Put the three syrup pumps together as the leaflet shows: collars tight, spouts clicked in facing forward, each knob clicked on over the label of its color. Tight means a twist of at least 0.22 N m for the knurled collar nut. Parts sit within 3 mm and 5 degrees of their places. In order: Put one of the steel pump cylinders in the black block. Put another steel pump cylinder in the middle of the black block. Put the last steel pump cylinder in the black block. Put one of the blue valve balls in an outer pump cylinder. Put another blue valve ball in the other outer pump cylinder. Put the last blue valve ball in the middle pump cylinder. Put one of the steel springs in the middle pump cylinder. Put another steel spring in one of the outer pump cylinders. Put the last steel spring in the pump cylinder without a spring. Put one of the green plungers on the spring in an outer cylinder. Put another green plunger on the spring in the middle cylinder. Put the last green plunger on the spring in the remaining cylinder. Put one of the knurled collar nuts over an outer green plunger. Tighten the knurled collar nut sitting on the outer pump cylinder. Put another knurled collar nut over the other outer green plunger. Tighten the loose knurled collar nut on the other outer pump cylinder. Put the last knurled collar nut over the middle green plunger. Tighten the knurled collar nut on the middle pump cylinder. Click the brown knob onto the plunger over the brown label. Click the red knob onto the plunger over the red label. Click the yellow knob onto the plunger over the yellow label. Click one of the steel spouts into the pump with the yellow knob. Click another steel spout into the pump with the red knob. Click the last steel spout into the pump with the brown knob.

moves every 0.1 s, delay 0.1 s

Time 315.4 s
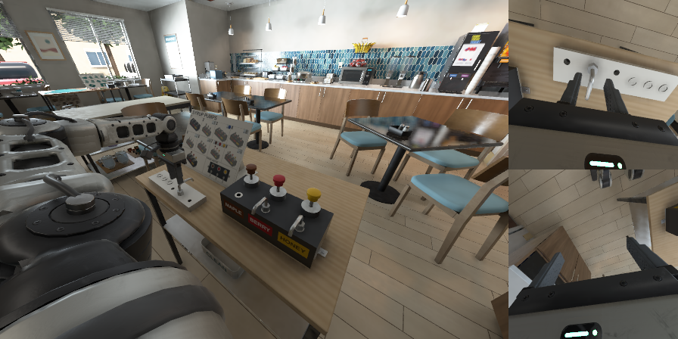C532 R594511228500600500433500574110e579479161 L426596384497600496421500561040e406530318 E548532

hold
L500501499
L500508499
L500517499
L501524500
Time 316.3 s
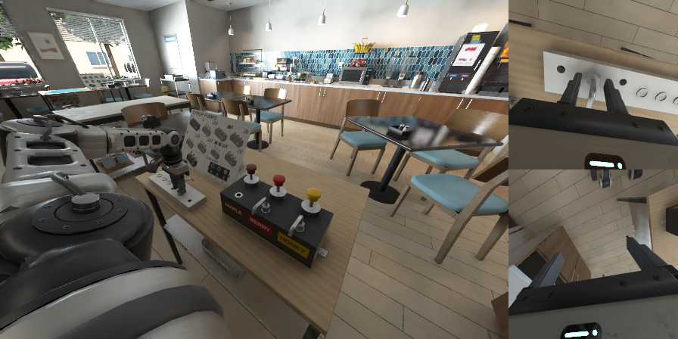C532 R594511228500600500433500574110e579479161 L426609384497600496421500561040e408531320 E548532

L499506500
L500503500
hold
hold
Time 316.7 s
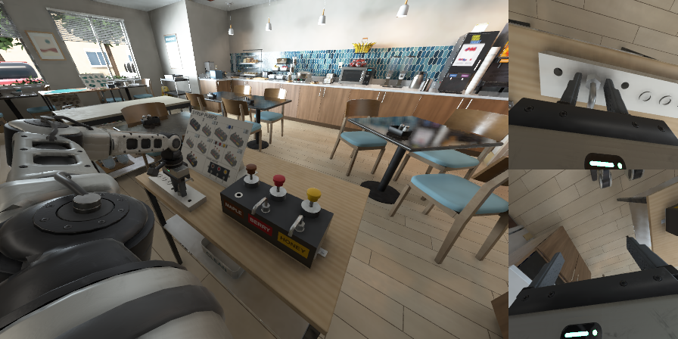C532 R594511228500600500433500574110e579479161 L426612384497600496421500561040e408531321 E548532

L500500500500500500460
hold
hold
hold
hold
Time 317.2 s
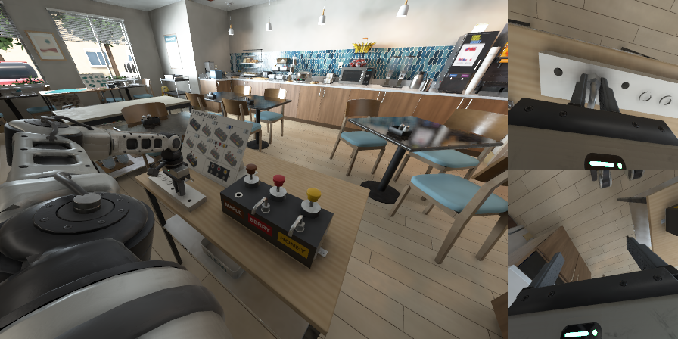C532 R594511228500600500433500574110e579479161 L426612384497600496421500561021e408532321 E548532

hold
L500491500
L501482499500501500500e495501495
L504474498500507500500
L509470497500514500500
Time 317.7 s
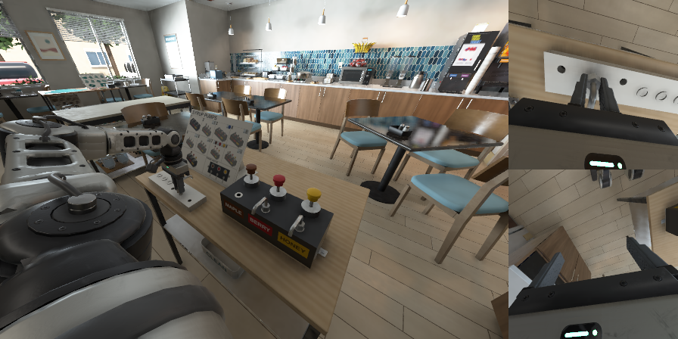C532 R594511228500600500433500574110e579479161 L426607383497600496422500563021e407531320 E548532

L515472495500523500500
L520477493500530499500
L523482492500533499500
L524485492500535499500
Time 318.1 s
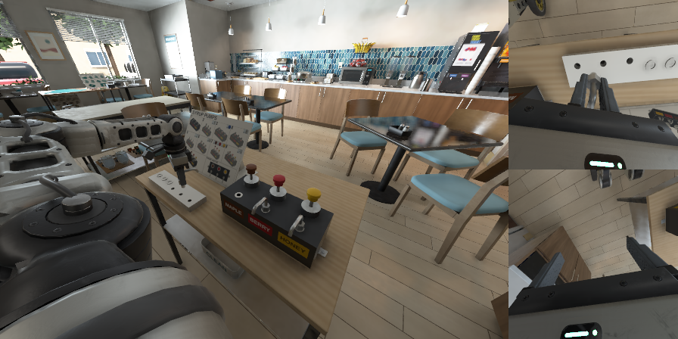C532 R594511228500600500433500574110e579479161 L433596381496600498450500587021e405530317 E548532

L524487491500535500500
L524489491500535500500
L524491491500535499500
L524492492500535499500
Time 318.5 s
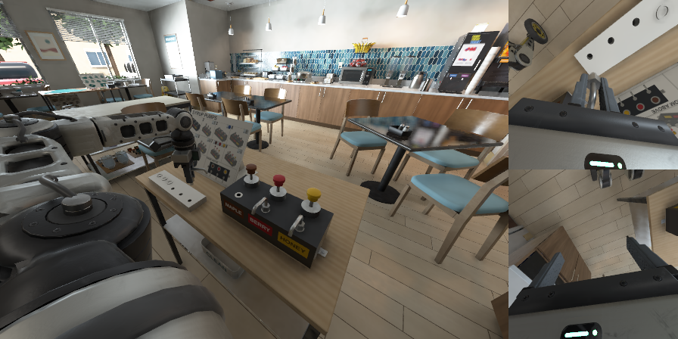C532 R594511228500600500433500574110e579479161 L444590377496600500500500600021e405530317 E548532

L524492492499535499500e503505505
L525493491499535499500
L525493492500535499500
L524494491500536500500
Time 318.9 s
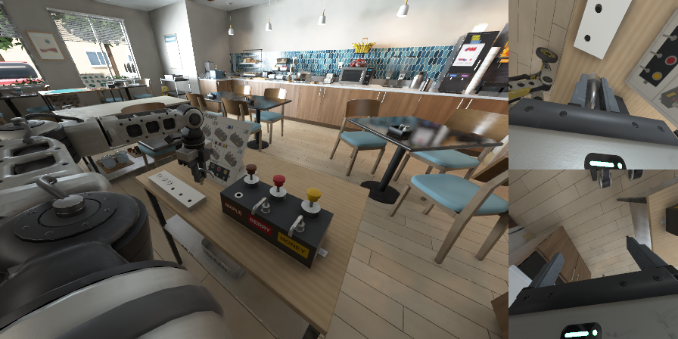C532 R594512228500600500433500574110e579479161 L454587374498600502550500586021e407531319 E548532

L524495491499536500500
L524496491499535499500
L524496492499535499500
L524496491499535500500
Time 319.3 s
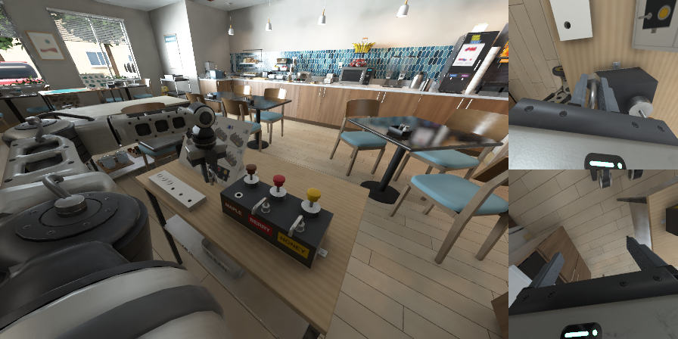C532 R594512228500600500433500574110e579479161 L463585370499600502584500554021e409532322 E548532

L524497491499535500500
L524497491500535499500
L524498491499535499500
L523498491499535500500
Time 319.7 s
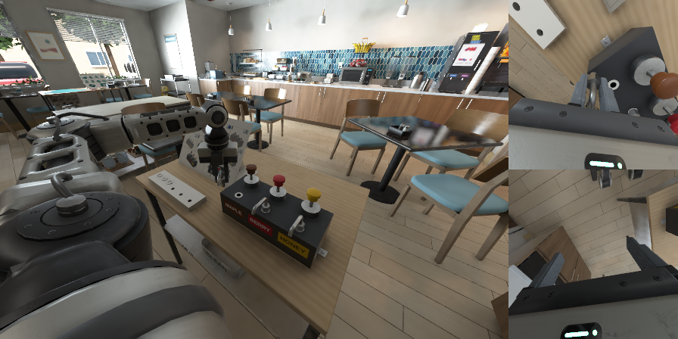C532 R594512228500600500433500574110e579479161 L475584366500600501600500498021e413533326 E548532

L522499492499532500500
L520500493500529500500
L516502494500524500500
L513503495500519500500
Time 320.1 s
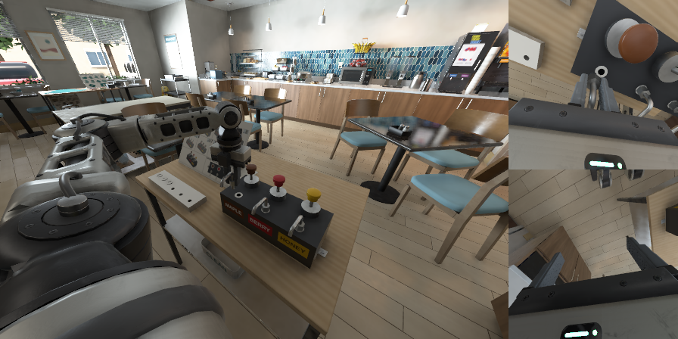C532 R594512228500600500433500574110e579479161 L484584363500600500589500454021e418534331 E548532

L508505497500512500500
L504506498500507500500
L501505499
hold
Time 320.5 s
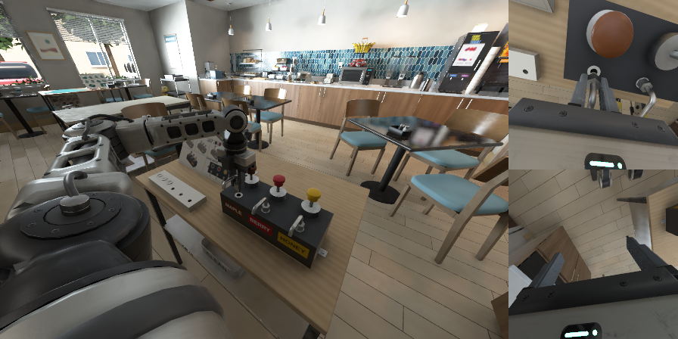C532 R594512228500600500433500574110e579479161 L487586361500600500580500440021e421535333 E548532

hold
hold
L501504500
L501508500
L500510500
